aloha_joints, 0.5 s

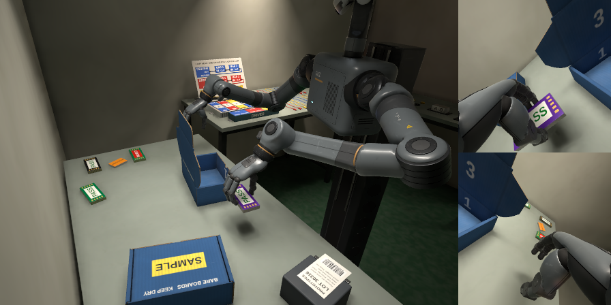R joints 12 42 -9 113 38 -76 14, 579 -307 139, -1 -1 -100, 98 20 -1, 61, tips 17 8 123, 27 85 124, 6 85 124, -16 85 121. L joints 27 79 -53 137 26 -74 86, 483 229 132, -1 1 -100, -98 -22 1, 50, tips 17 -10 124, 26 -77 124, 6 -77 125, -15 -77 121. Torso joints 662. Base. Camera 665 915 644, -18 -87 -46, -98 19 3
[0.463, 1.372, -0.921, 2.400, 0.458, -1.293, 1.503, 0.52, 0.017, -0.010, 0.124, 0.026, -0.077, 0.124, 0.006, -0.077, 0.125, -0.015, -0.077, 0.121, 0.206, 0.739, -0.149, 1.965, 0.663, -1.327, 0.246, 0.63, 0.017, 0.008, 0.123, 0.027, 0.085, 0.124, 0.006, 0.085, 0.124, -0.016, 0.085, 0.121, 0.662, 0.000, 0.000, 0.000]

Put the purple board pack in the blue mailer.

[0.724, 0.927, -1.104, 2.224, 0.398, -1.576, 1.540, 0.37, 0.018, -0.028, 0.122, 0.025, -0.067, 0.123, 0.006, -0.071, 0.123, -0.015, -0.074, 0.120, 0.207, 0.740, -0.147, 1.966, 0.666, -1.329, 0.247, 0.64, 0.017, 0.008, 0.123, 0.027, 0.086, 0.124, 0.006, 0.085, 0.124, -0.016, 0.084, 0.121, 0.661, 0.000, 0.000, 0.000]
